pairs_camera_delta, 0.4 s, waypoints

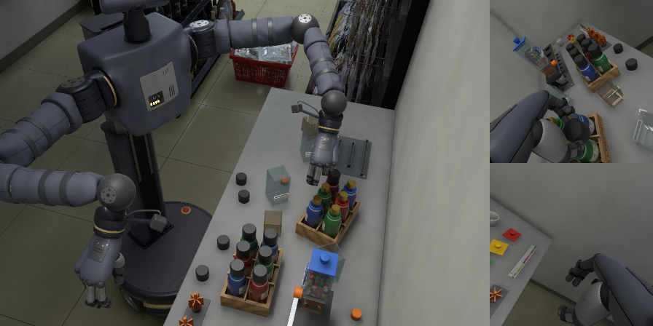R -279 268 913, -2 71 70, -36 65 -67, 38, tips 15 20 125, 23 74 125, 6 74 125, -10 40 66, -22 39 60. L 207 36 1293, -3 71 71, 24 -68 69, 32, tips 16 -23 124, 24 -69 126, 6 -69 125, -10 -43 56, -22 -42 51. Base. Camera 1927, 2 -71 -70

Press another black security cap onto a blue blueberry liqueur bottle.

R: position x=+0 y=+0 z=+0 grip=-1 thumb thumb_x=+0 thumb_y=+0 thumb_z=+0 index index_x=+0 index_y=+0 index_z=+0 middle middle_x=+0 middle_y=+0 middle_z=+0 ring ring_x=+0 ring_y=+0 ring_z=+0 little little_x=+0 little_y=+0 little_z=+0 | L: position x=+9 y=+42 z=-36 rotation rx=-0.3 ry=-5.9 rz=-7.1 grip=-14 thumb thumb_x=+2 thumb_y=-18 thumb_z=-4 index index_x=-1 index_y=+9 index_z=-2 middle middle_x=+0 middle_y=+8 middle_z=-3 ring ring_x=+0 ring_y=+0 ring_z=+0 little little_x=+0 little_y=+0 little_z=+0 | base forward=+0 left=+0 turn_left=+0.0
